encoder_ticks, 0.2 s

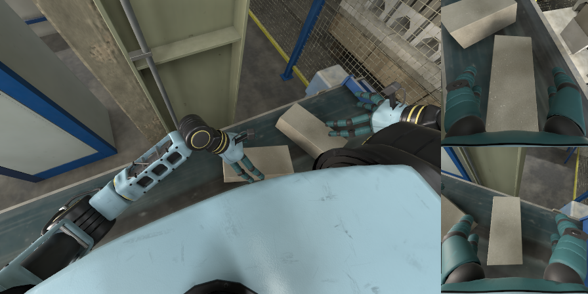R joints -35 8 74 127 81 -92 30, 247 -485 510, 69 20 -69, 34 -94 7, 112, tips 18 -72 127, 19 72 128, -19 72 128, -19 -72 128. L joints 32 6 -71 100 61 -68 56, 252 -192 436, -28 -65 -71, -94 33 7, 112, tips 18 68 131, 19 -68 130, -19 -68 130, -19 68 130. Torso joints 804. Base. Head -23 66. Camera 106 -25 961, 37 -16 -91, -39 -92 0
1653,2136,2888,3491,2971,998,2385,112,18,-72,127,19,72,128,-19,72,128,-19,-72,128,2413,2120,1244,3189,2738,1277,2688,112,18,68,131,19,-68,130,-19,-68,130,-19,68,130,804,0,0,2048,1788,2798

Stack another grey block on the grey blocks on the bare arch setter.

1654,2137,2888,3490,2971,998,2384,112,18,-72,127,19,72,127,-19,72,127,-19,-72,127,2415,2076,1207,3122,2691,1283,2698,107,18,61,132,19,-61,131,-19,-62,131,-19,61,131,804,0,0,2048,1789,2798
